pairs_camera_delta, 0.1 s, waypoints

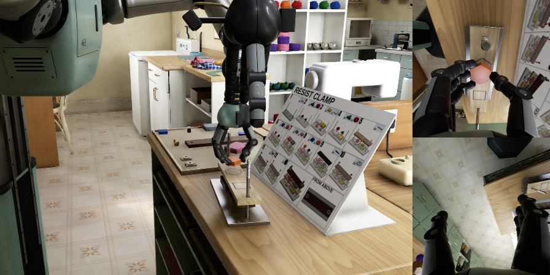R 63 -50 585, 0 96 28, -2 -28 96, 126, tips 0 -75 145, 23 74 147, 0 74 147, -23 74 147. L 72 51 1069, -2 96 28, 99 -2 14, 35, tips 0 25 144, 23 -18 145, 0 -28 147, -23 -17 145. Base. Camera 461, 0 -96 -28

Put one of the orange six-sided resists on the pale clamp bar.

R: position x=+0 y=+1 z=-1 rotation rx=-0.1 ry=+0.0 rz=-0.1 thumb thumb_x=+0 thumb_y=+0 thumb_z=+0 index index_x=+0 index_y=+0 index_z=+0 middle middle_x=+0 middle_y=+0 middle_z=+0 ring ring_x=+0 ring_y=+0 ring_z=+0 | L: position x=+1 y=+1 z=-1 grip=-15 thumb thumb_x=+0 thumb_y=-6 thumb_z=-1 index index_x=+0 index_y=+0 index_z=+0 middle middle_x=+0 middle_y=+12 middle_z=-3 ring ring_x=+0 ring_y=+0 ring_z=+0 | base forward=-1 left=+0 turn_left=+0.0
